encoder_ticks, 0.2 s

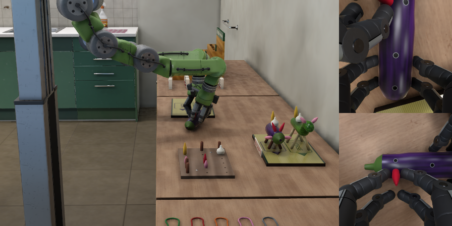R joints -19 33 23 31 160 118 92, 543 48 53, -26 27 -93, 41 90 15, 14, tips 19 -14 147, 18 15 146, -18 10 146, -18 -9 146. L joints -6 3 53 37 39 -114 19, 553 145 39, -1 -2 -100, -91 41 0, 43, tips 19 29 146, 18 -30 146, -18 -30 146, -18 29 146. Torso joints 781. Base. Camera 357 -1936 646, 3 96 -27, 100 -3 0
1836,2421,2315,2395,3871,3389,3095,14,19,-14,147,18,15,146,-18,10,146,-18,-9,146,1983,2081,2650,2467,2488,756,2266,43,19,29,146,18,-30,146,-18,-30,146,-18,29,146,781,0,0,2048

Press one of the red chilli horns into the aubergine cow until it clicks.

1838,2419,2326,2397,3863,3404,3089,17,19,-16,147,18,18,146,-18,16,146,-18,-15,146,1984,2080,2651,2467,2490,754,2266,28,19,4,137,16,5,132,-20,5,133,-20,-4,134,781,0,0,2048
